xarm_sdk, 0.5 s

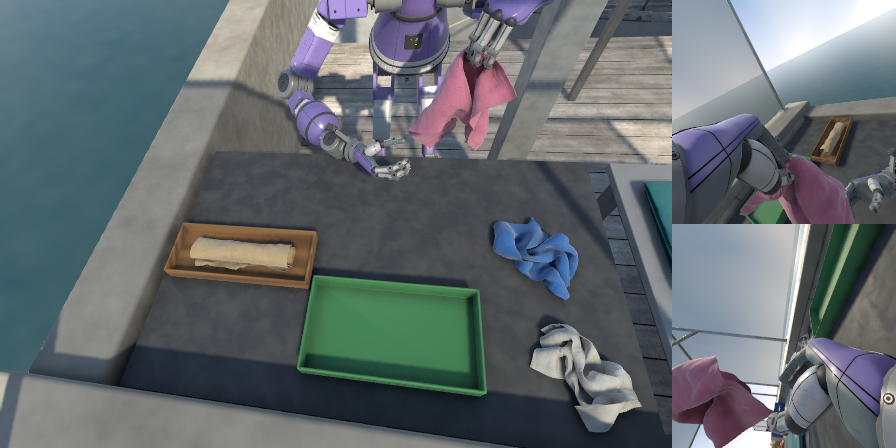R 498 -45 977, -1 90 43, 96 13 -24, 44, tips 15 17 125, 21 77 125, 4 76 125, -13 77 122. L 529 69 1252, 6 -30 -95, -69 68 -26, 0, tips 17 -42 123, 21 -56 126, 4 -56 125, -13 -50 121. Base. Camera 1119 -98 1647, -52 -13 -85, -7 99 -11
right.set_servo_cartesian([498.3, -45.5, 976.9, -28.8, -60.5, -56.9])
right.set_gripper_position(391)
right.move_thumb(14.6, 17.3, 124.6)
right.move_index(21.0, 76.6, 125.5)
right.move_middle(3.8, 76.3, 125.3)
right.move_ring(-12.7, 77.2, 121.6)
left.set_servo_cartesian([529.5, 69.4, 1252.0, -164.8, -9.8, -137.3])
left.set_gripper_position(0)
left.move_thumb(16.6, -42.0, 123.0)
left.move_index(21.3, -56.0, 125.8)
left.move_middle(4.1, -55.8, 125.0)
left.move_ring(-13.0, -50.0, 121.2)
base.move(0.0, 0.0, 0.0)

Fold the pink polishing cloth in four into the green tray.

right.set_servo_cartesian([498.3, -45.5, 977.0, -28.8, -60.5, -56.9])
right.set_gripper_position(393)
right.move_thumb(14.8, 17.8, 124.6)
right.move_index(20.9, 75.9, 125.5)
right.move_middle(3.8, 76.4, 125.3)
right.move_ring(-12.6, 77.0, 121.6)
left.set_servo_cartesian([529.3, 69.6, 1251.9, -164.8, -9.8, -137.3])
left.move_thumb(17.6, -56.6, 116.6)
left.move_index(20.2, -43.2, 120.8)
left.move_middle(4.7, -50.8, 123.0)
left.move_ring(-13.0, -49.9, 121.2)
base.move(0.1, -0.3, 0.0)
